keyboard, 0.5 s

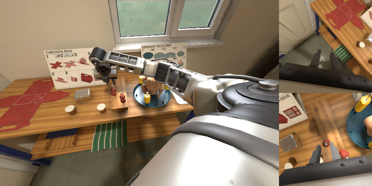R -177 375 468, -3 93 36, 100 1 4, 30. L -557 268 8, -37 86 34, 67 0 74, 30. Base. Head -40 45. Camera 552, 0 71 71, 100 0 0

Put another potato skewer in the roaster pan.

R> a1 f36 w8 j1
